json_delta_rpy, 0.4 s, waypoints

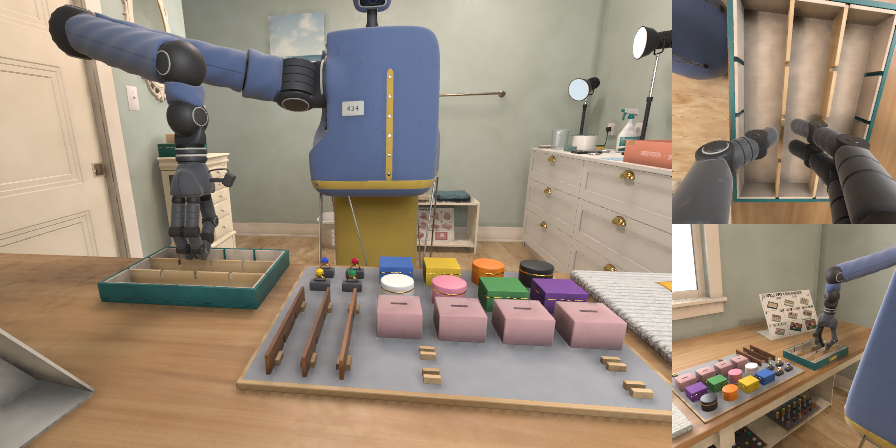R 574 -336 823, 7 1 -100, 100 3 7, 14, tips 0 -19 177, 15 17 178, -15 17 178. Base. Camera 1246 64 1059, -95 -16 -26, -15 99 -2

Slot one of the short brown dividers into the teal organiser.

{"arm": {"position": {"x": 42.4, "y": 53.2, "z": 29.7}, "rotation": {"roll": -0.2, "pitch": 0.7, "yaw": 18.9}, "thumb": {"thumb_x": 0.0, "thumb_y": 0.0, "thumb_z": 0.1}, "index": {"index_x": 0.0, "index_y": -0.3, "index_z": 0.0}, "middle": {"middle_x": 0.0, "middle_y": 0.1, "middle_z": 0.0}}}
